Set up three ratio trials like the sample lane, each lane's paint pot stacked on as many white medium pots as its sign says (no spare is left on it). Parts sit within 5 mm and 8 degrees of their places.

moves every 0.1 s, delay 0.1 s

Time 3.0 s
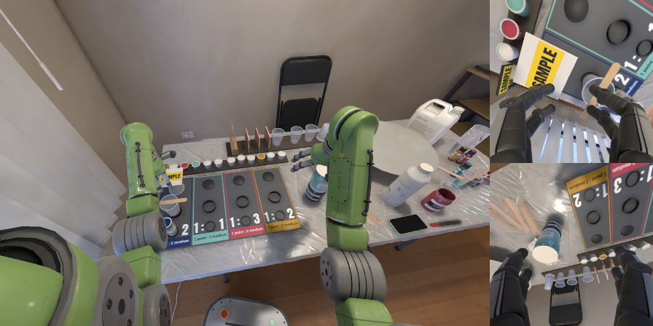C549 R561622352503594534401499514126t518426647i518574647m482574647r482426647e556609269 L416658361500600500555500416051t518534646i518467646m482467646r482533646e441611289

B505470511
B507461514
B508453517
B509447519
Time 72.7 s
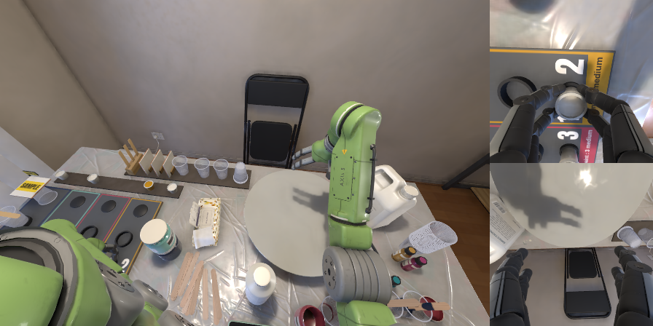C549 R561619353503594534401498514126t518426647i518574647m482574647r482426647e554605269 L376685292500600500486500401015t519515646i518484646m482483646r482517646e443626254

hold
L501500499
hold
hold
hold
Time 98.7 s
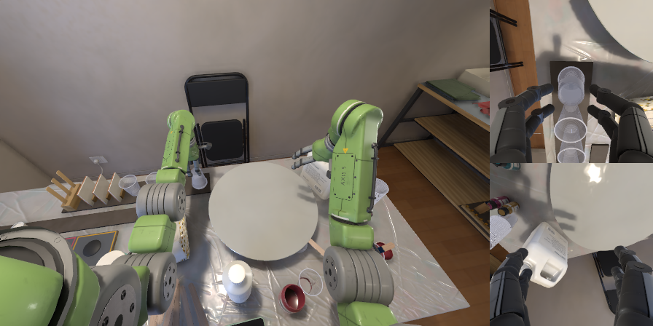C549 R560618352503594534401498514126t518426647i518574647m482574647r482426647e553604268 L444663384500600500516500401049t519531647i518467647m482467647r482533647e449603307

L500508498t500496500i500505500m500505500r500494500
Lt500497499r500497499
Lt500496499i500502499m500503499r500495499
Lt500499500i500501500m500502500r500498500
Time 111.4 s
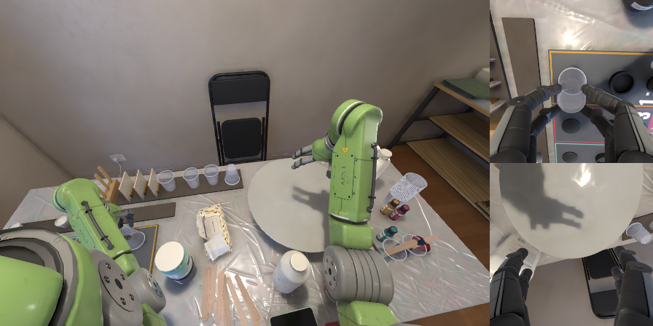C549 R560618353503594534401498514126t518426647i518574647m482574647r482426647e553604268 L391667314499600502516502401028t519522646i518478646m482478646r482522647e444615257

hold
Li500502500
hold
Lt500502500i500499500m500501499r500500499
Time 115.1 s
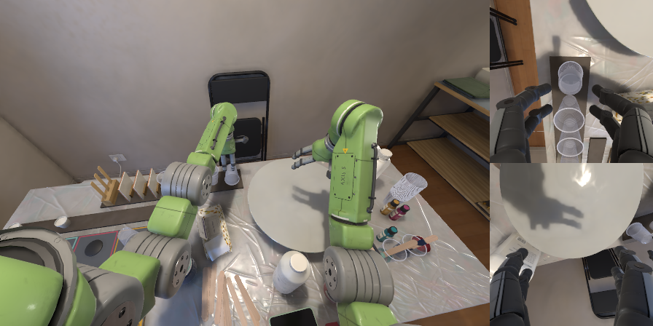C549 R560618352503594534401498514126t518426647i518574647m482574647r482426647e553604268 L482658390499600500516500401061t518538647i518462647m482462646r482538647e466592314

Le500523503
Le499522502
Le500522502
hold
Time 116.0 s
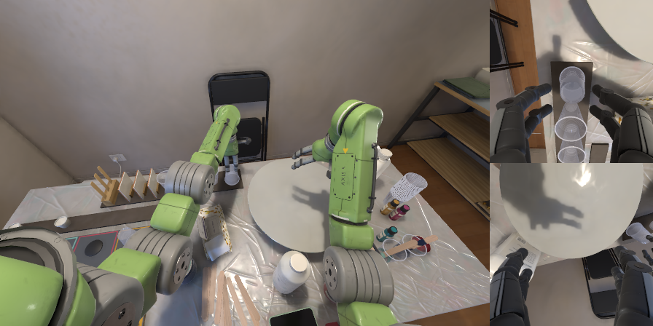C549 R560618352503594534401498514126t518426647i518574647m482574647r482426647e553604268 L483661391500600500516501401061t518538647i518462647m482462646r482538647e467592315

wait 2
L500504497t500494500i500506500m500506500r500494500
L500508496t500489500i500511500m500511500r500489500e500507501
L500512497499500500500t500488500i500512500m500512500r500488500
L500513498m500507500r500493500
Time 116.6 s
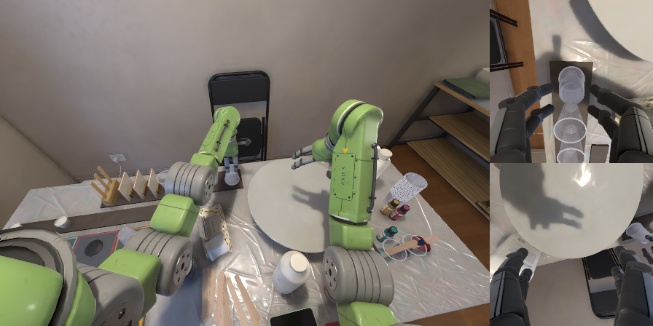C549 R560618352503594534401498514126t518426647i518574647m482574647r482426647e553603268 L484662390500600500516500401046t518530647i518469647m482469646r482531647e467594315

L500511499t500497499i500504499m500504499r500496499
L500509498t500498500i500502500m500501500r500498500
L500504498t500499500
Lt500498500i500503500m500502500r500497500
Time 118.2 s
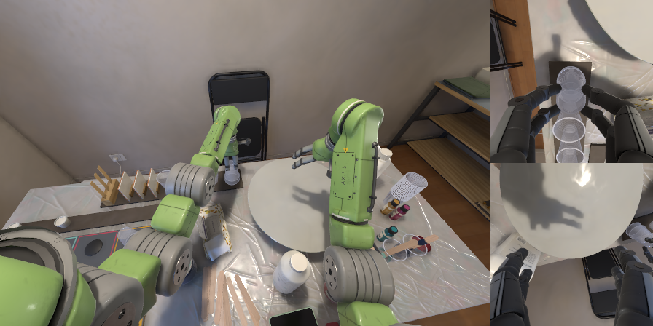C549 R560618352503594534401498514126t518426647i518574647m482574647r482426647e553603268 L484661390500600500516500401029t518522646i518477646m482476646r482522646e467595314

hold
L499490499t500497500i500505499m500505499r500496499
L500479499t500495499i500507498m500507498r500493498
L500463499i500507498m500507498r500492498e500487500
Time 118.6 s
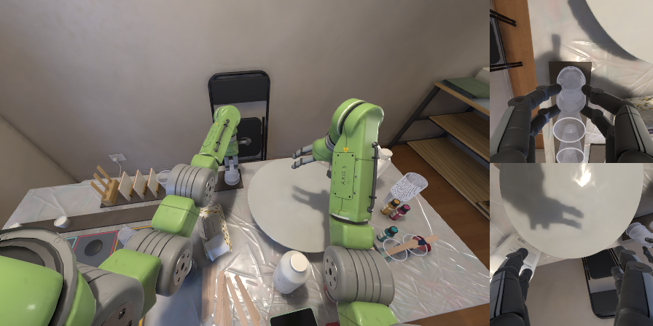C549 R560618352503594534401498514126t518426647i518574647m482574647r482426647e553603268 L484659390500600500516500401028t518522646i518478646m482477646r482522646e467593314

L499454497i500507498e500486501
L491455495e496488499
L480463492e491491497
L465475487
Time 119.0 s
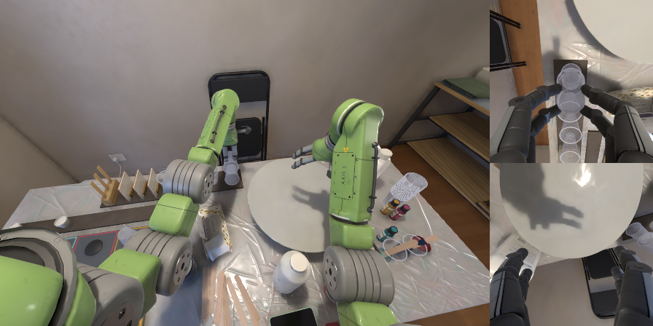C549 R560618352503594534401498514126t518426647i518574647m482574647r482426647e553603268 L483644389500600500516500401027t518521646i518478646m482477646r482521646e466590314

L454484483
L447493480
L446496480
L446500479
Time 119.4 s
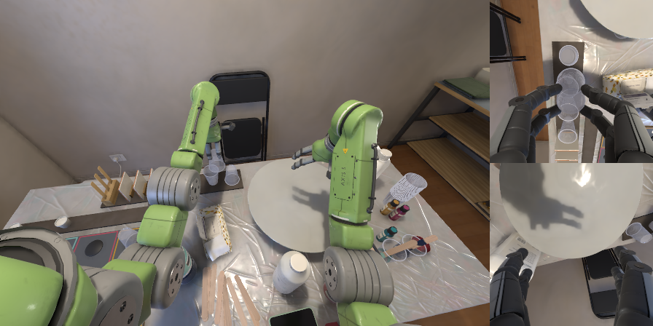C549 R560618352503594534401498514126t518426647i518574647m482574647r482426647e553604268 L463637383500600500516500401026t518521646i518478646m482477646r482521646e456592306

L446502479
L446503478
L447503477
L448503476
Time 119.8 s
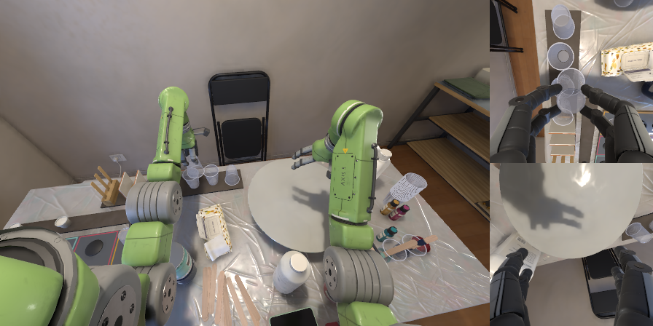C549 R560618352503594534401498514126t518426647i518574647m482574647r482426647e553604268 L444637375500600500516500401026t518521646i518479646m482477646r482521646e449594300

L449503475
L450503473
L450503472
L452503470
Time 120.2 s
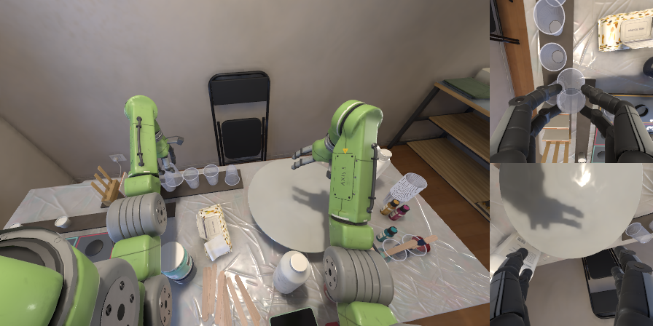C549 R560618352503594534401498514126t518426647i518574647m482574647r482426647e553604268 L422639365500600500516500401026t518521646i518479646m482477646r482521646e441597293

L453503469e484509484
Re500500502 L454503467e485511485
L454503466
L455503464
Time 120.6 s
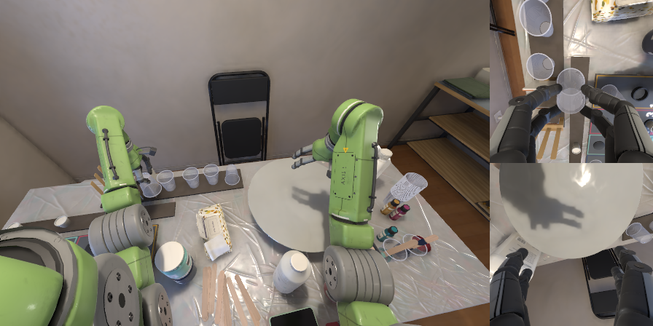C549 R560617352503594534401498514126t518426647i518574647m482574647r482426647e554603268 L400640351500600500516500401026t518521646i518479646m482477646r482521646e433600285

L457503463
L459503461
L460503460
L460504459
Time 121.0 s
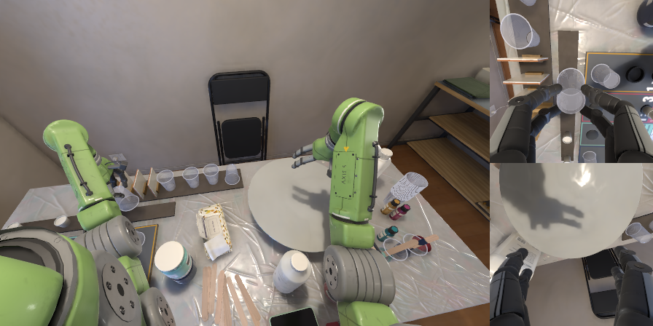C549 R561617353503594534401498514126t518426647i518574647m482574647r482426647e554603268 L384641338501600500516500401026t518521646i518479646m482477646r482521646e429601280

L461506459
L462510460
L463514461
L465520464
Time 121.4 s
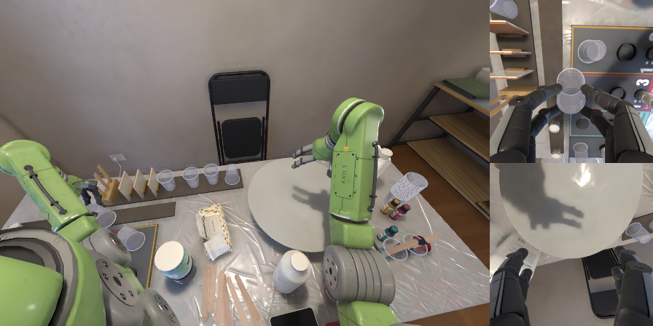C549 R561617353503594534401498514126t518426647i518574647m482574647r482426647e554603268 L368644322501600500516500401026t518521646i518479646m482477646r482521646e423604274

L469526468
L478531476
L486532484
L494527492
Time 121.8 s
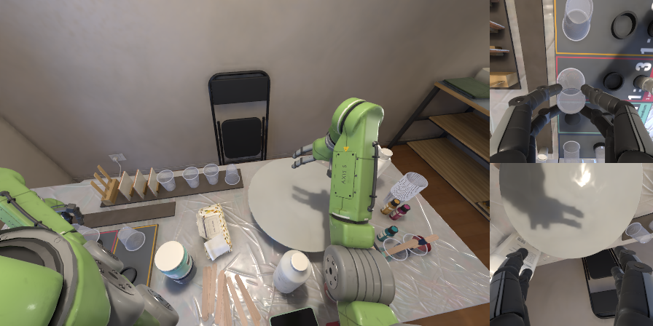C549 R561617353503594534401498514126t518426647i518574647m482574647r482426647e554603268 L354656308501600500516500401026t518521646i518479646m482477646r482521646e418613270

L498518497
L501509499
L501502499
Lt500496499
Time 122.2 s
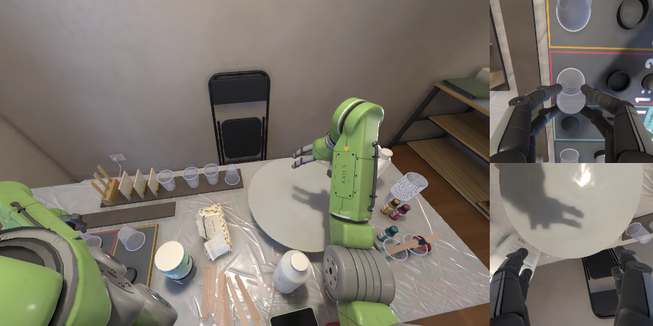C549 R561617353503594534401498514126t518426647i518574647m482574647r482426647e554603268 L353663307500600500516500401026t518521646i518479646m482477646r482521646e418616269

hold
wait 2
L502499499
hold
hold
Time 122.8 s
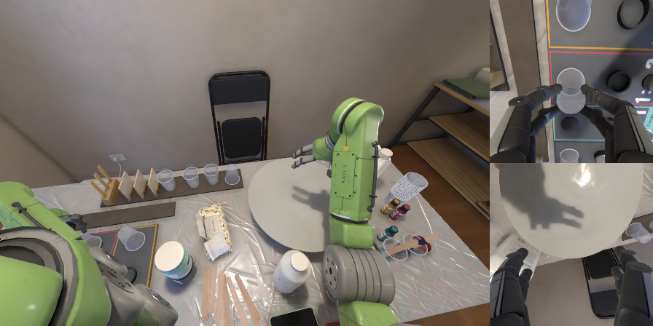C549 R561617353503594534401498514126t518426647i518574647m482574647r482426647e554603268 L353663307500600500516500401026t518521646i518478646m482477646r482521646e418616269

hold
L502503499
L502508498
L502509498
L501507499
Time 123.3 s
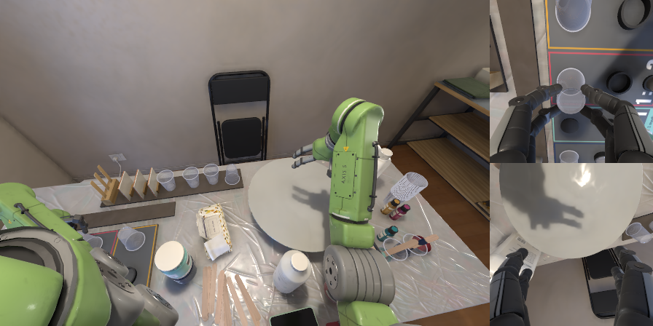C549 R561617353503594534401498514126t518426647i518574647m482574647r482426647e554603268 L354665307500600499516499401026t518521646i518478646m482477646r482521646e419617269

hold
hold
L501499499
hold
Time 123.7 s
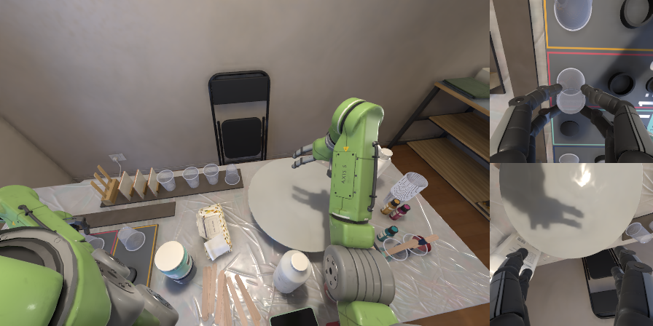C549 R561617353503594534401498514126t518426647i518574647m482574647r482426647e554603268 L354667307500600500516500401027t518521646i518478646m482477646r482521646e419618268

Lt500497499i500505499m500505499r500495499
Lt500499500i500502500m500502500r500498500
L501498499t500501500i500499500m500499500r500501500
Lt500501500i500499500m500499500r500501500
Lt500502500i500498500m500498500r500502500
L500498499t500503500i500498500m500497500r500502500
L500496499t500506500i500494500m500494500r500506500
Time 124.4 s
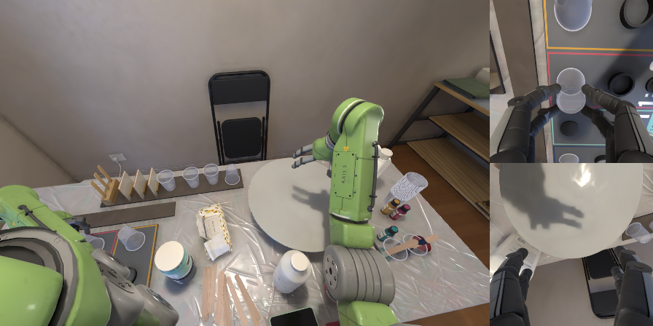C549 R561617353503594534401498514126t518426647i518574647m482574647r482426647e554603268 L354667307500600500516500401031t518523646i518476646m482475646r482524646e419618268

L501492499t500511500i500489500m500489500r500511500
L503488500t500512500i500488500m500488500r500512500
L510480505m500493500r500509500
L520474512i500495500
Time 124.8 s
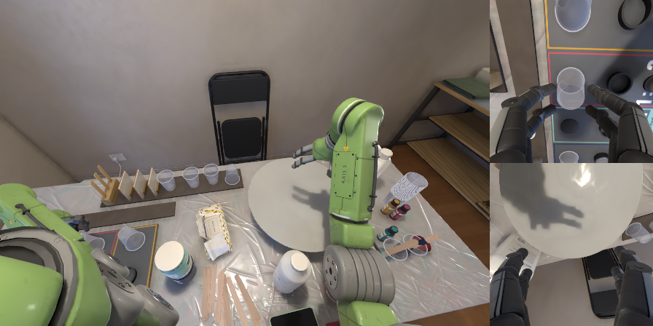C549 R561617353503594534401498514126t518426647i518574647m482574647r482426647e554603268 L354663307500600500516500401054t518535646i518465647m482464646r482534647e420616269

L534478521
L545487527t500501500
L550495530
L551498531
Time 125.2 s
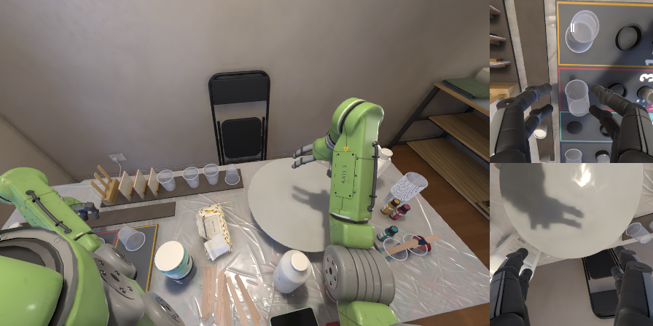C549 R561617353503594534401498514126t518426647i518574647m482574647r482426647e554603268 L369656317499600500516500401059t518538646i518462647m482463646r482537647e428612270

L551500532
L551500532
L551500531
L551499531
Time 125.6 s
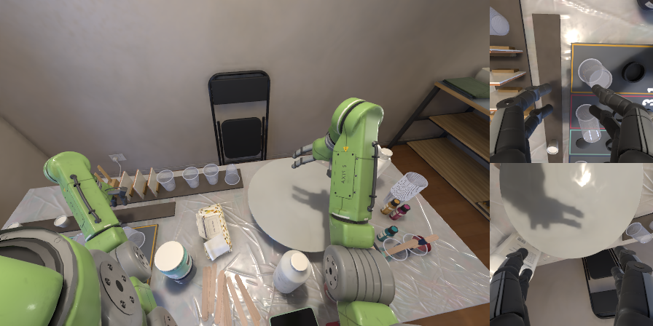C549 R560617353503594534401498514126t518426647i518574647m482574647r482426647e554603268 L389656330499600499516499401060t518538646i518462647m482463646r482537647e436611271

L550499531
L550499531
L551499531
L550499531
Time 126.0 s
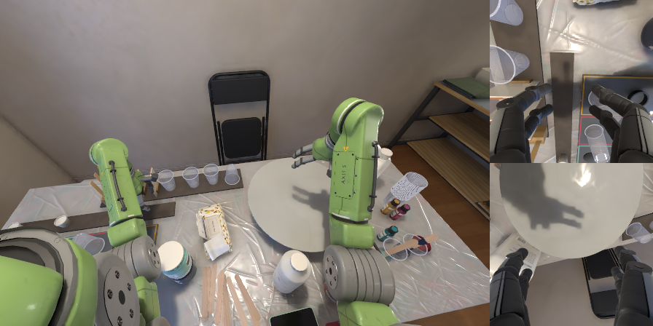C549 R560617353503594534401498514126t518426647i518574647m482574647r482426647e553603268 L410656343499600499516499401060t518538646i518462647m482463646r482537647e442609275

L550499532
L550499531
L551499531
L550499531
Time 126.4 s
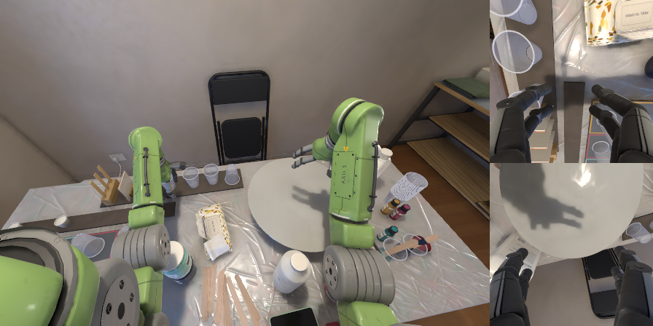C549 R560617353503594534401498514126t518426647i518574647m482574647r482426647e553603268 L428656355499600499516499401060t518538646i518462647m482463646r482537647e445607281

L550499531
L550499531
L549499531
L550499532
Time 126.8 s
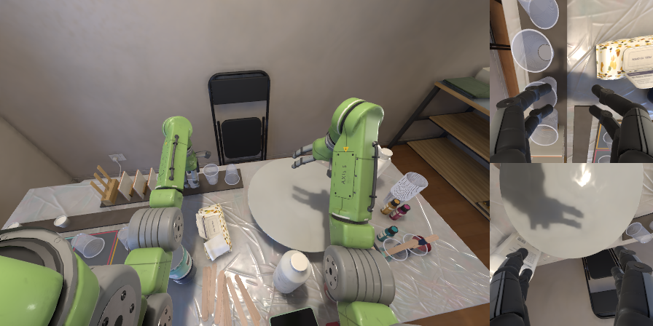C549 R560617352503594534401498514126t518426647i518574647m482574647r482426647e553603268 L448656368499600499516499401060t518538646i518462647m482463646r482537647e451603292

L550499532
L550499531
L549502531
L545505529
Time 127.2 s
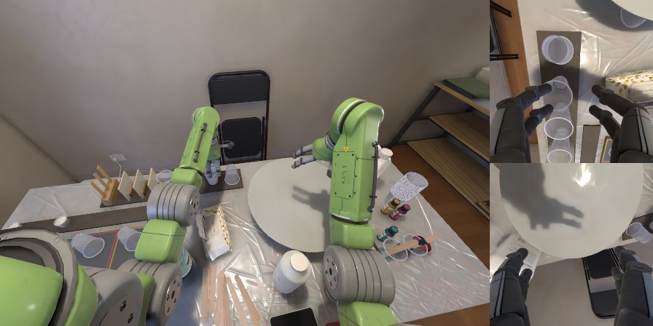C549 R560617352503594534401498514126t518426647i518574647m482574647r482426647e553603268 L469656381499600499516499401060t518538646i518462647m482463646r482537647e460598305

L533510521502500499500
L519512512
L507509504
hold
